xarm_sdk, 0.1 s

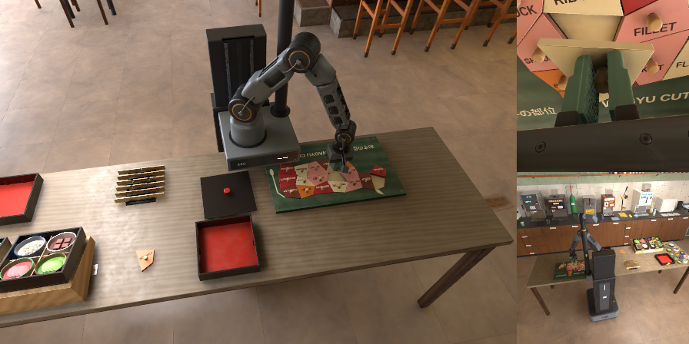R 248 330 97, -1 -1 -100, -1 -100 1, 12. Base. Camera 1076 -150 1148, -63 12 -77, 19 98 0
arm.set_servo_cartesian([247.8, 329.7, 96.9, 179.3, 0.3, -0.4])
arm.set_gripper_position(111)
base.move(0.0, 0.0, 0.0)

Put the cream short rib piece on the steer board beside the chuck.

arm.set_servo_cartesian([242.6, 345.0, 56.8, 179.7, 0.4, -0.4])
arm.set_gripper_position(0)
